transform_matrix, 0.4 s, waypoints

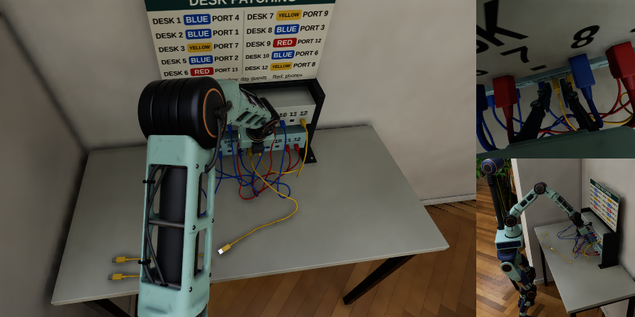R 661 -120 99, 40 6 -92, 15 -99 0, 24. Base. Camera 22 -75 820, 64 -1 -77, 1 -100 2
matrix: 0.906 0.150 0.395 0.661 0.138 -0.989 0.060 -0.120 0.400 0.000 -0.917 0.099; gripper: 0.024
base: 0.000 0.000 0.000

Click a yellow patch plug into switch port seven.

matrix: 0.904 0.154 0.398 0.626 0.141 -0.988 0.061 -0.124 0.402 0.001 -0.915 0.167
